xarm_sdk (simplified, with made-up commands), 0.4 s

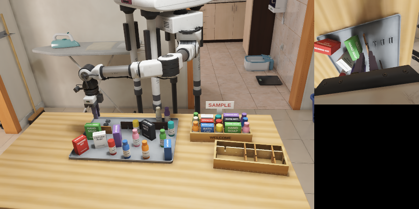R 254 -580 112, 0 -1 -100, -76 65 -1, 13. Base. Camera 1364 -864 759, -76 43 -49, 53 85 -7
arm.set_servo_cartesian([254.2, -579.8, 112.4, -179.5, -0.2, -130.7])
arm.set_gripper_position(99)
base.move(0.0, 0.0, 0.0)

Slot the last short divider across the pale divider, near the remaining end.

arm.set_servo_cartesian([254.1, -580.3, 93.2, -179.5, -0.2, -130.7])
base.move(-0.1, -0.1, 0.0)
